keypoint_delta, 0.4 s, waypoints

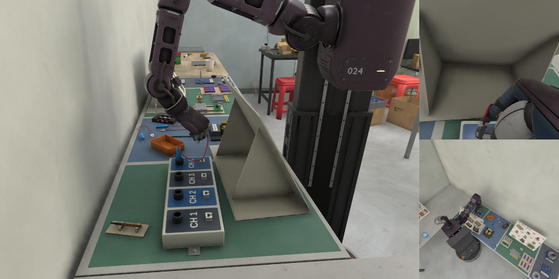R -32 343 778, 3 90 43, 92 14 -36, 0, tips 13 31 104, 14 45 106, 6 38 53, -8 35 47, -18 35 43. Base. Camera 460, 0 41 91, 100 0 0

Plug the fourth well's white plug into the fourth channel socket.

R515528491483503489486498504t502515494i503484493m500500500r500500500l500500500 B500500500
